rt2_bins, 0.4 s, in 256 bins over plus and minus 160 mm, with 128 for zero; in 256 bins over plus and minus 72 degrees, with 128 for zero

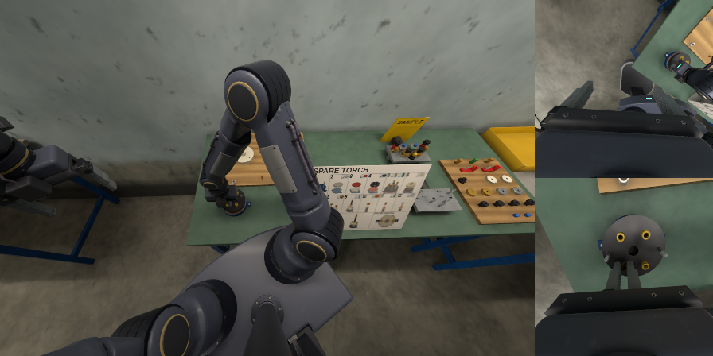R 363 -44 79, 0 0 -100, -49 -87 0, 11. L 384 227 409, 0 0 -100, 0 -100 0, 110. Base. Head -32 59. Camera 30 -35 765, 44 -27 -86, -52 -85 0

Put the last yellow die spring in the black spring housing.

0 128 128 128 128 128 128 195 128 128 128 128 128 128 0 128 128 128 128 128
